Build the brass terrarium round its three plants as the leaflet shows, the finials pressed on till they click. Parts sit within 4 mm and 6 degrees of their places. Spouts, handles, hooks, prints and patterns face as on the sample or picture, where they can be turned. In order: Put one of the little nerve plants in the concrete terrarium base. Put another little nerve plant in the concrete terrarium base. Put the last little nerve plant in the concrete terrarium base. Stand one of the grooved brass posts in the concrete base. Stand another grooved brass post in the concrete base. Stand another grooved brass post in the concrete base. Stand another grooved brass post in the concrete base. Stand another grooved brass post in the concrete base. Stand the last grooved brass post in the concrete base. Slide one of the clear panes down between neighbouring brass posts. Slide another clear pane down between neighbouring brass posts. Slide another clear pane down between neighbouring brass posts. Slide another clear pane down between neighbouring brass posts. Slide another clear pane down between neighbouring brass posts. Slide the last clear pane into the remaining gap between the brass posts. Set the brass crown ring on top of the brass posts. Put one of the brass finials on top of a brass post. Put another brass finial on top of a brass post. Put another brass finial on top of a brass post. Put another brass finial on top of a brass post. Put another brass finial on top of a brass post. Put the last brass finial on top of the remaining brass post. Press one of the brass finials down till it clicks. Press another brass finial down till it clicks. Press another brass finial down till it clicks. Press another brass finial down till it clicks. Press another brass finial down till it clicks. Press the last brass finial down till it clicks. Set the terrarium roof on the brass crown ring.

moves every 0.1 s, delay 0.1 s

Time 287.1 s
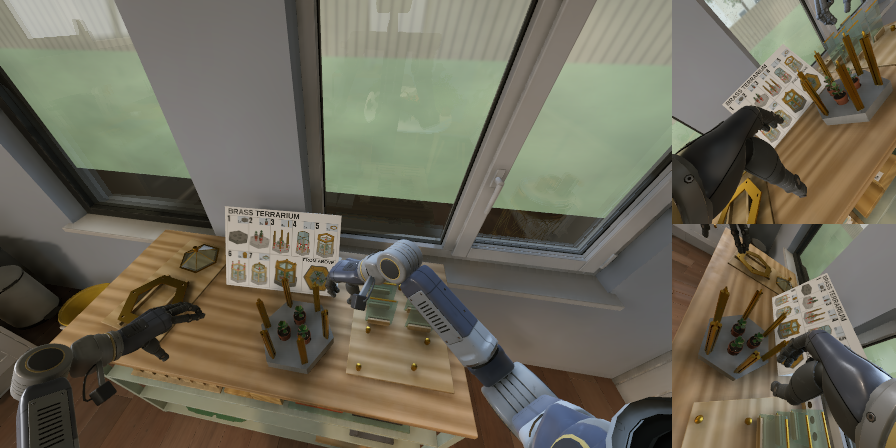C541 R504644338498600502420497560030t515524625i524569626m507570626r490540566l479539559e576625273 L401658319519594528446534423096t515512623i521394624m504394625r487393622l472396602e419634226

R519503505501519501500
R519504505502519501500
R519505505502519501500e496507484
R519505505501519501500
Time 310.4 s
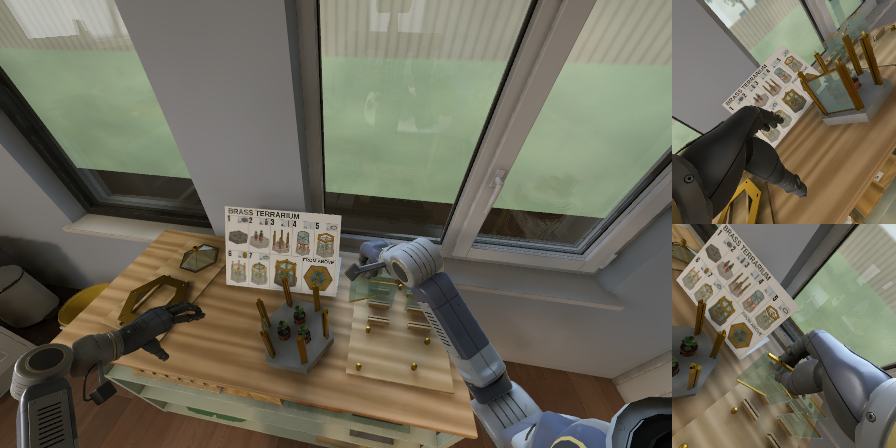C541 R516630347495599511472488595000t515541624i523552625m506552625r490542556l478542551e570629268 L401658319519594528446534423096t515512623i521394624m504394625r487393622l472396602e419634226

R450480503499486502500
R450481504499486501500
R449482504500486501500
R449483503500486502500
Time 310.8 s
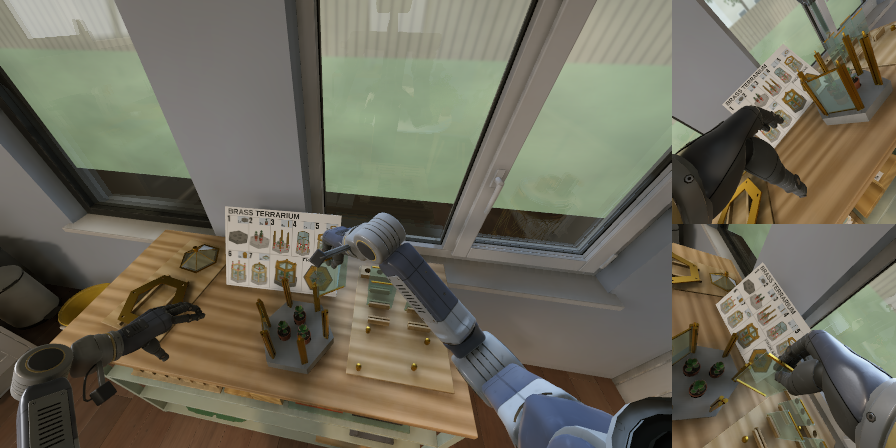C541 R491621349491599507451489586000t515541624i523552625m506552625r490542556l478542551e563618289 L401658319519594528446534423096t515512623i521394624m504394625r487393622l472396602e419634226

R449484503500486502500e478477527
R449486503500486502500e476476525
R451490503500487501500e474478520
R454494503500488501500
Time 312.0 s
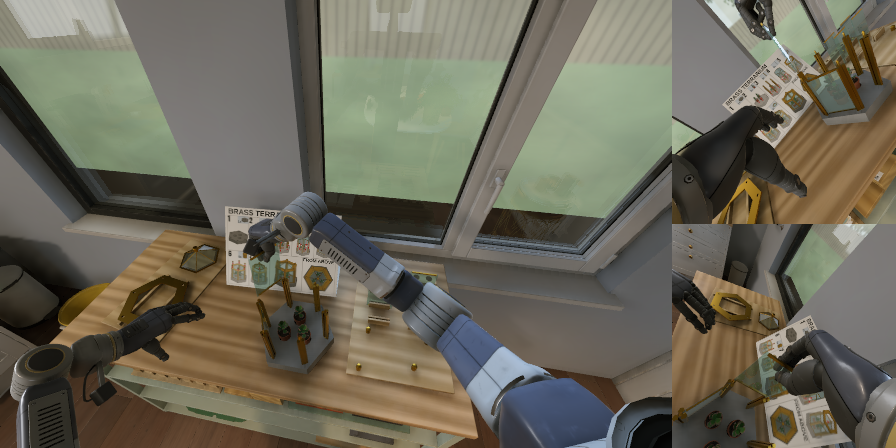C541 R453622352486599502425488565000t515541624i523552625m506552625r490542556l478542551e544606301 L401658318519594528446534423096t515512623i521394624m504394625r487393622l472396602e419634226

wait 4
R502499499
hold
Rt507543472i493475486r500501500
hold
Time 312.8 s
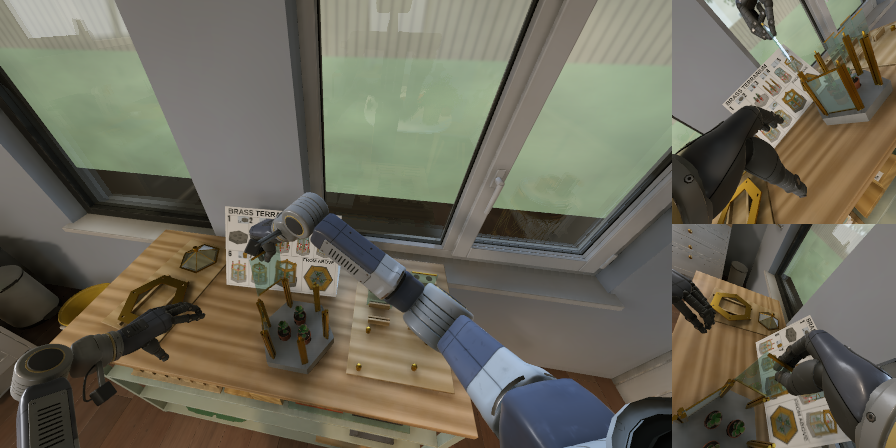C541 R453622352486599502425488565000t515541624i524552625m506552625r490542556l478542551e544606301 L401658318519594528446534423096t515512623i521394624m504394625r487393622l472396602e419634226

hold
hold
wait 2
R502501500501500500500
R502503501502500501500
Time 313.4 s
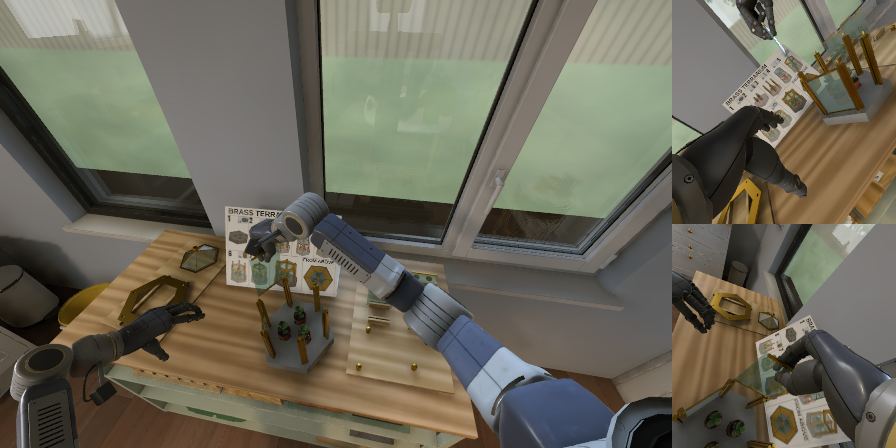C541 R454622352486599503425488565000t515541624i524552625m506552625r490543556l478542551e544606301 L401658318519594528446534423096t515512623i521394624m504394625r487393622l472396602e419634226

hold
hold
R501499499
hold
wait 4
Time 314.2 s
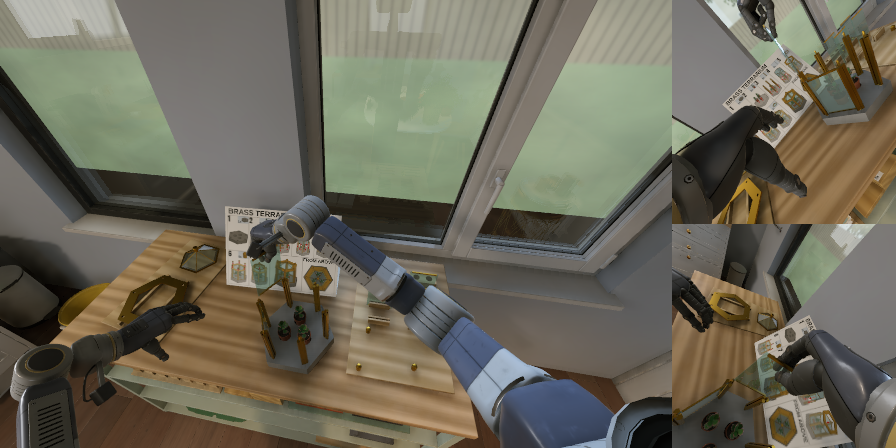C541 R454623353486599504425486564000t515541624i524552625m506552625r490543556l478542551e545607301 L401658318519594528446534423096t515512623i521394624m504394625r487393622l472396602e419634226

R501501498
R501502498
R501503498
R501503499
R502504499
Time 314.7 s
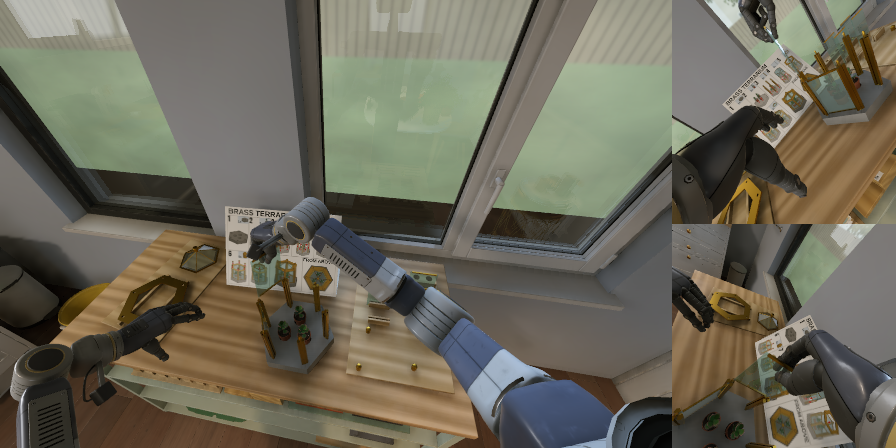C541 R453624352486599504425486564000t515541624i524552625m506552625r490543556l478542551e545607300 L401658318519594528446534423096t515512623i521394624m504394625r487393622l472396602e419634226

R502505499
R501505499
R501504499
R502503499
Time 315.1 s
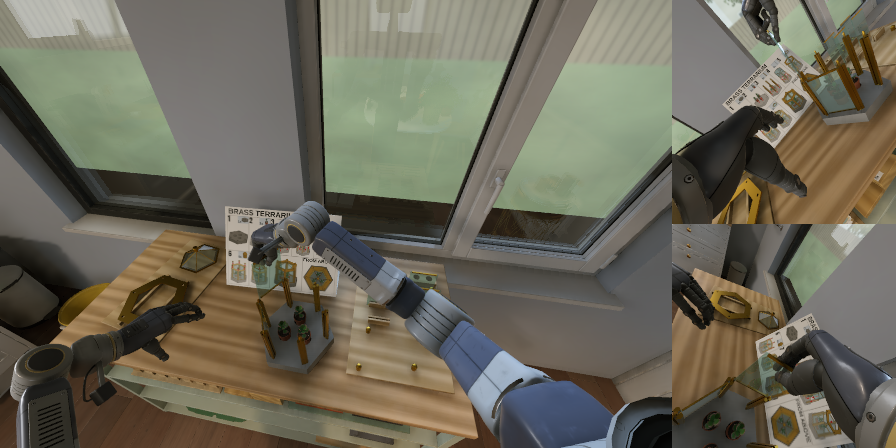C541 R453626353486599504425486564000t515541624i524552625m506552625r490543556l478542551e545608300 L401658318519594528446534423096t515512623i521394624m504394625r487393622l472396602e419634226

R502503499
R502503499
R502503500
R502503500
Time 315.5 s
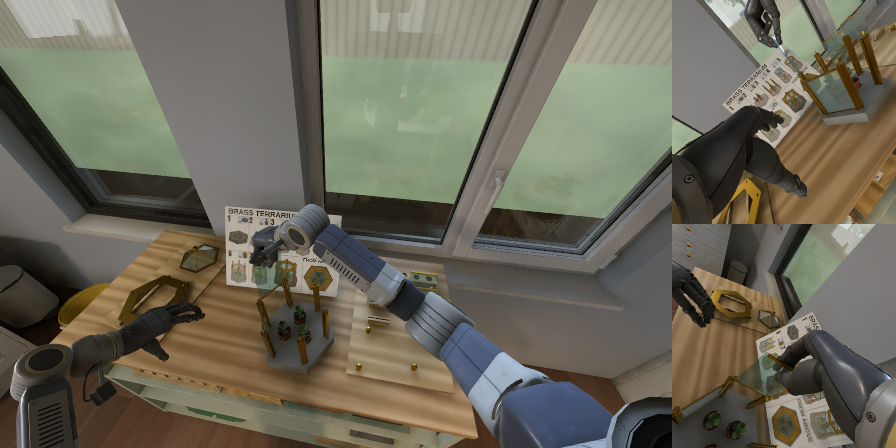C541 R454628353486599504425486564000t515541624i524552625m506552625r490543556l478542551e545609299 L401658318519594528446534423096t515512623i521394624m504394625r487393622l472396602e419634226

R502503499
hold
hold
hold
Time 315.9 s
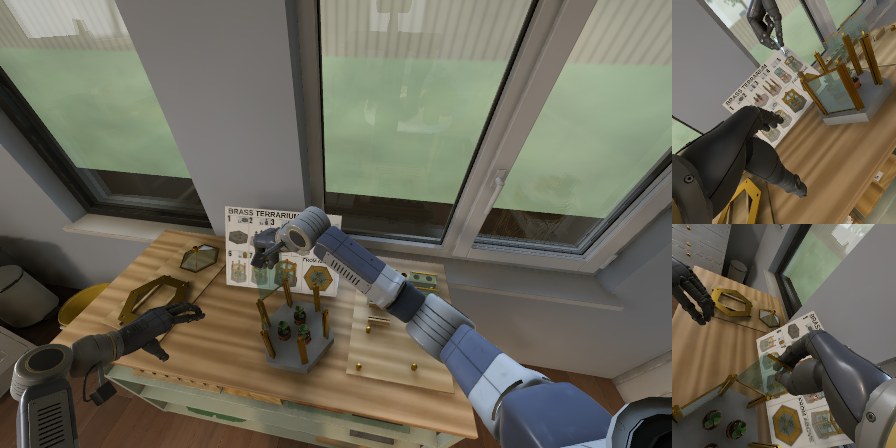C541 R454629353486599504425486564000t515541624i524552625m506552625r490543556l478542551e545610298 L401658318519594528446534423096t515512623i521394624m504394625r487393622l472396602e419634226

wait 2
R500504498501500499500
R499509496502500498500
R498513495502500498500
R498515495502499498500
R499517496503500498500e501504497
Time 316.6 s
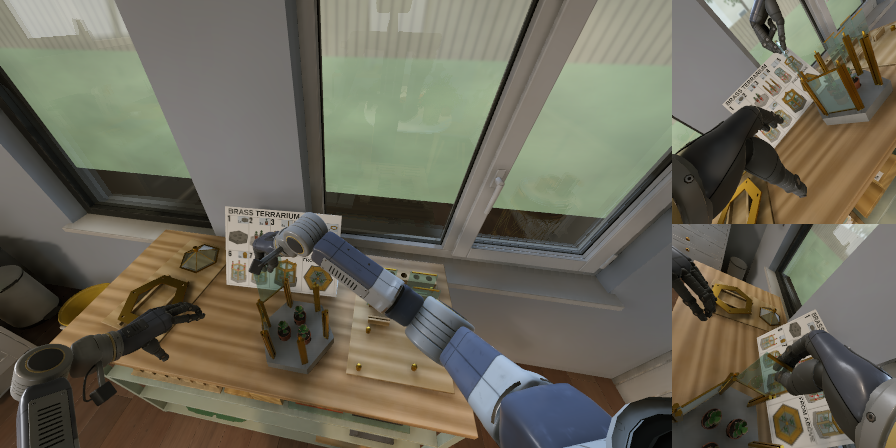C541 R453634352488599506424487564000t515541624i524552625m506552625r490543556l478542551e545612297 L401658318519594528446534423096t515512623i521394624m504394625r487393622l472396602e419634226

R499520497
R500525498501500499500
R501529498
R501531498
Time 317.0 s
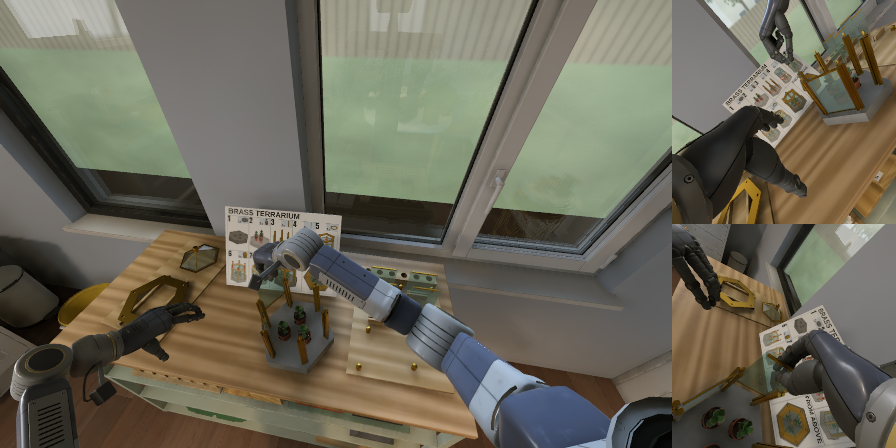C541 R452644351490599508424487564000t515541624i524552625m506552625r490543556l478542551e545615294 L401658318519594528446534423096t515512623i521394624m504394625r487393622l472396602e419634226

R501530499
R501525499
R502518499
R502509499
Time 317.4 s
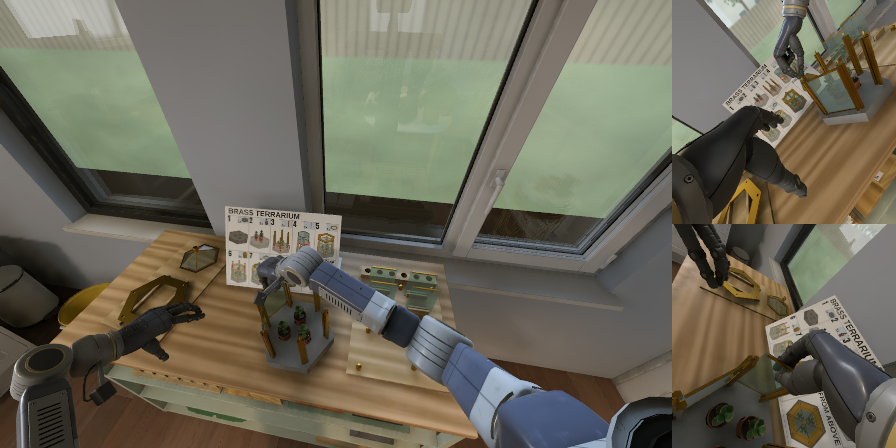C541 R452656351490599508424487564000t515541624i524552625m506552625r490543556l478542551e545618291 L401658318519594528446534423096t515512623i521394624m504394625r487393622l472396602e419634226

hold
R501499499
hold
Rt508542472i493475485
R501500499
R501502499
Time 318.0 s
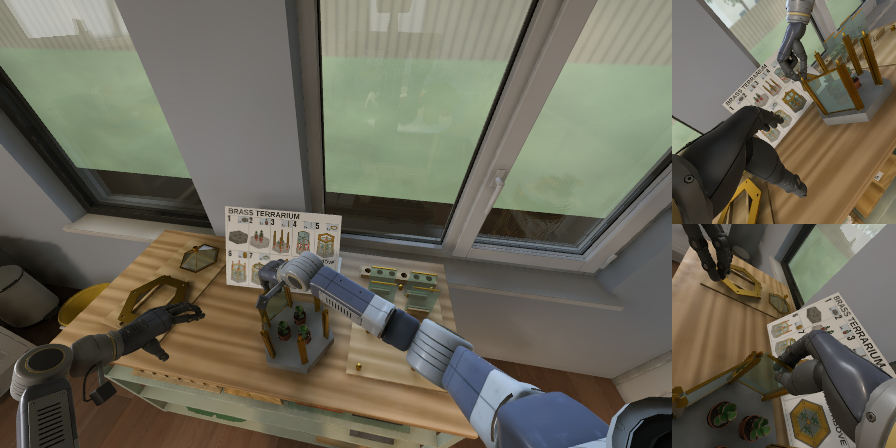C541 R452658351490599509424487564000t515541624i524552625m506552625r490543556l478542551e545618291 L401658319519594528446534423096t515512623i521394624m504394625r487393622l472396602e419634226

R501503499
R501504499
R501504499500500501500
R501504499
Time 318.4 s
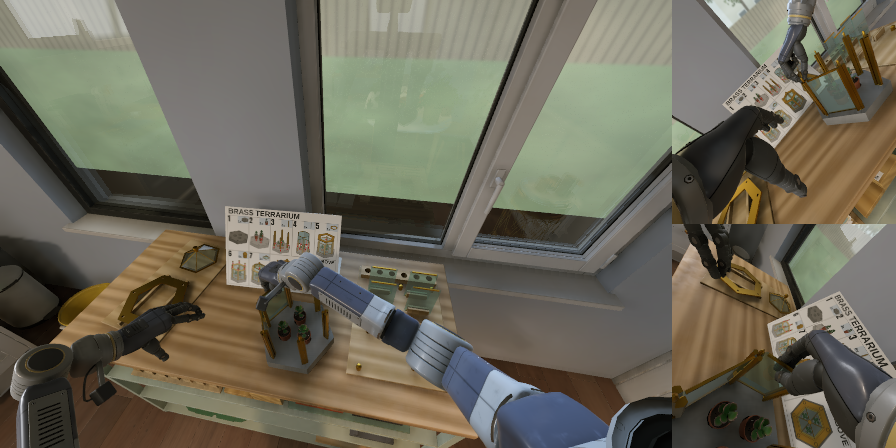C541 R452660351490599509424487563000t515541624i523552625m506552625r490543556l478542551e545619290 L401658319519594528446534423096t515512623i521394624m504394625r487393622l472396602e419634226

R501504499
R501504499
R501503499
R501502499
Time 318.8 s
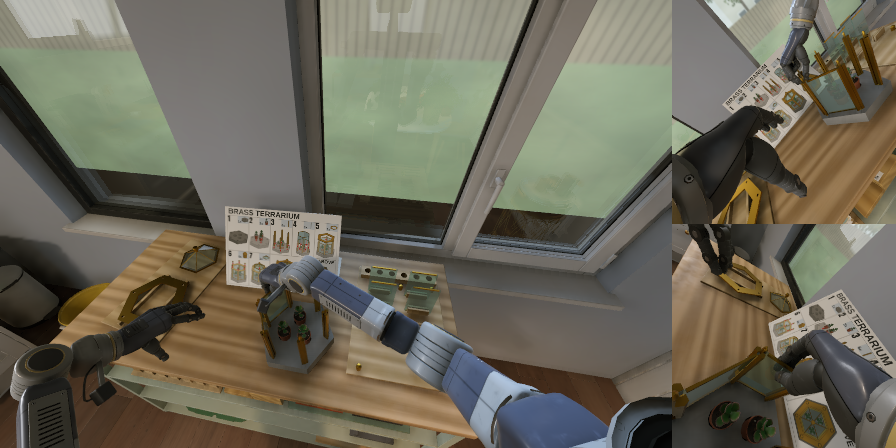C541 R452662351490599509424487564000t515541624i523552625m506552625r490543556l478542551e545619290 L401658319519594528446534423096t515512623i521394624m504394625r487393622l472396602e419634226

R501501499
hold
hold
Rt503524489i497486494m499488493
R502499499t500499500i500499500m500499500
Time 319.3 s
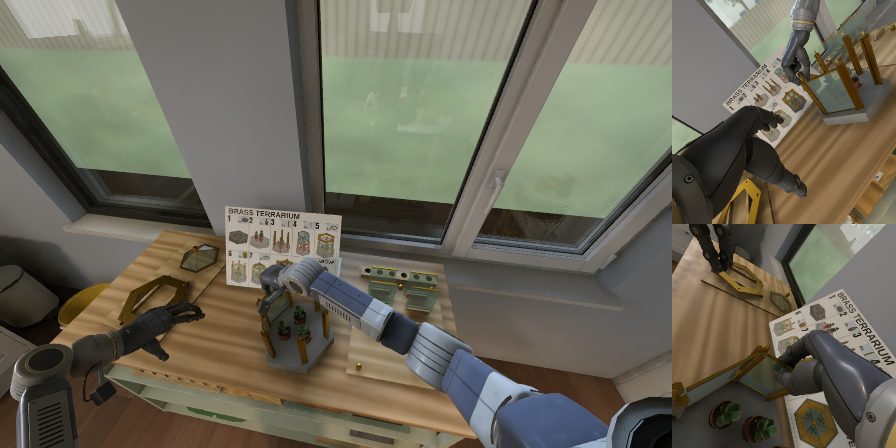C541 R452662351490599509424487563000t516541624i523552625m506552625r490543556l478542551e545619290 L401658319519594528446534423096t515512623i521394624m504394625r487393622l472396602e419634226

R501498499t500499500i500502500m500501500
R501498499t499498500i499503500m498503500
R501497499t500498500i500504500m499504500
R501495499t500493500i500508500m499509500r500499502l500499501
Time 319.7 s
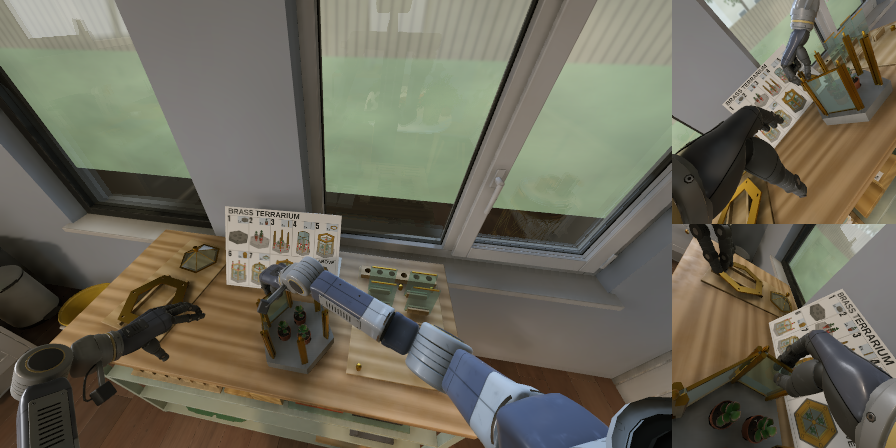C541 R452662351490599508424487564002t516537624i524555626m507554625r490543556l478542551e545619290 L401658319519594528446534423096t515512623i521394624m504394625r487393622l472396602e419634226

R501492499t500490500i500511500m500512500r500500504l500499503
R501488499m500509500r500499504
R501482499r500497504l501498506e502494507
R502477499r500498504l501500503
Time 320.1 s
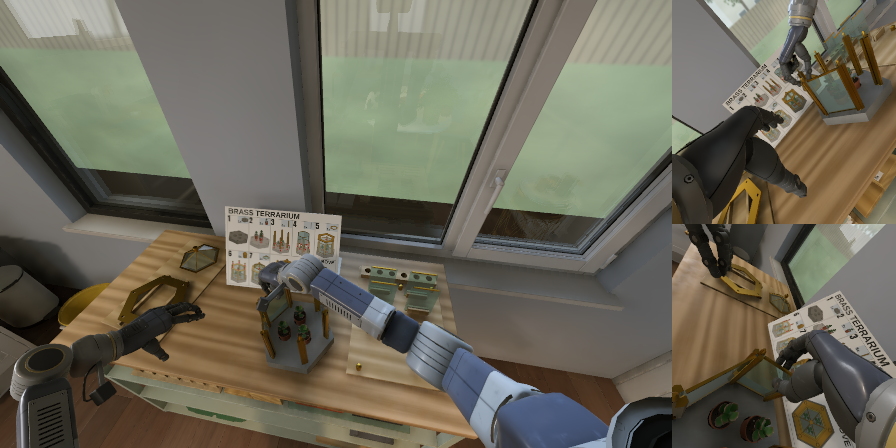C541 R452658351490599509424486564023t515528624i524565626m506566625r490542560l478540554e545618291 L401658319519594528446534423096t515512623i521394624m504394625r487393622l472396602e419634226

R508472500500502500500r500498504l500501503
R515470501500505500500r500500502l500500502
R528477503500510500500r500500502l501499503
R540486505500514500500l501499502
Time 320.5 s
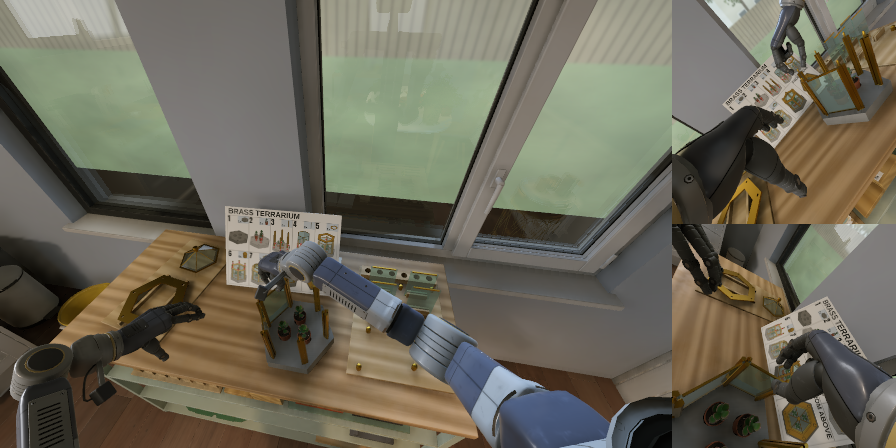C541 R457646352490599510428486567024t516527624i524566626m506566625r490540564l478540558e549617292 L401658318519594528446534423096t515512623i521394624m504394625r487393622l472396602e419634226

R547493505500516500500r500500502
R550497505499517500500
R550500506499518499500e518511484
R550501506500518499500e517509484
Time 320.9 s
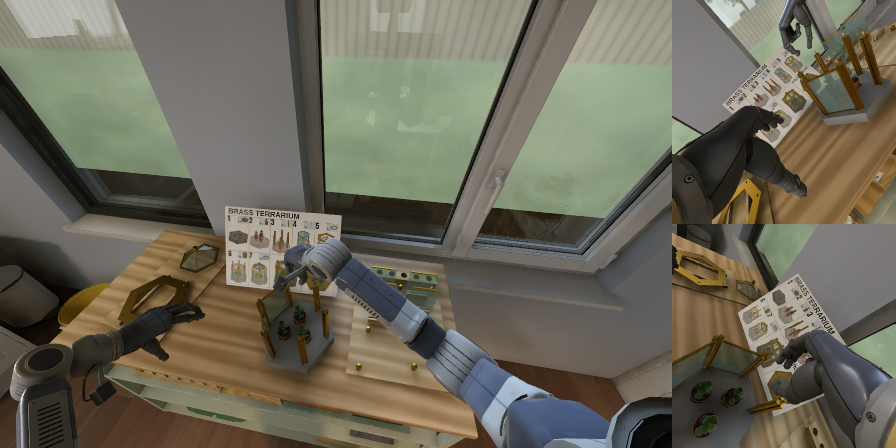C541 R477644355492599511446487583024t516527624i524566626m506566625r490540566l479539560e557623284 L401658319519594528446534423096t515512623i521394624m504394625r487393622l472396602e419634226

R550503506500518499500
R551504506500517499500
R551505506499517500500
R551505506499518500500
